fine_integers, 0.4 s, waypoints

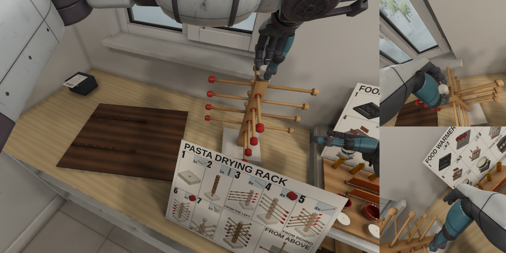R 655 -281 237, 45 81 -38, 67 -59 -45, 119, tips 22 -13 152, 30 130 154, 6 130 155. L 720 -49 400, 1 -3 -100, -95 -31 0, 29, tips 21 -34 153, 34 -82 155, 9 -83 154. Base. Head 17 48. Camera 188 23 687, 64 19 -74, 29 -96 0
65455,-28068,23696,-20280,-5742,-9940,11900,2167,-1343,15163,2977,12972,15352,604,13014,15472,72021,-4937,39966,25295,-18384,408,2854,2138,-3358,15331,3402,-8237,15450,934,-8269,15418,0,0,0,2906,8350

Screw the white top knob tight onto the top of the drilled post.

65463,-28128,23651,-20276,-5736,-9931,11842,2197,-1347,15168,2971,12986,15377,612,12968,15452,72031,-5225,39952,28873,-12517,308,1171,2223,-4144,15153,3305,-7847,15358,933,-7910,15350,-6,-15,-2,2903,8350
